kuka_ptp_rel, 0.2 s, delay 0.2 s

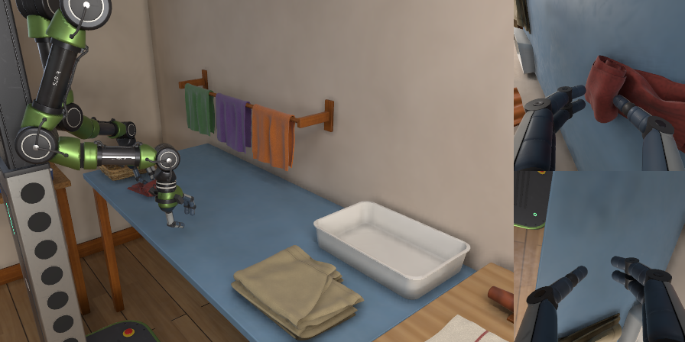R joints 16 -33 113 -6 -87 -38, 283 -243 122, 48 20 -85, 78 34 52, 34, tips 0 -26 146, 12 25 146, -12 25 146. L joints 31 -7 79 6 -73 -101, 385 278 55, 27 -67 -69, -26 64 -72, 39, tips 0 29 146, 12 -27 147, -12 -27 147. Torso joints 837. Base. Camera -290 -1441 811, 54 75 -38, 80 -59 -3

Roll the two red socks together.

R: GRIP(34.1)
L: PTP_REL {A1 -6.80, A2 -0.64, A3 2.47, A4 -7.98, A5 -2.49, A6 6.70}
L: GRIP(50.9)
L: SET_thumb({thumb_x 0.0, thumb_y 2.4, thumb_z 0.0})
L: SET_index({index_x 0.0, index_y -2.5, index_z 0.0})
L: SET_middle({middle_x 0.0, middle_y -2.6, middle_z 0.0})
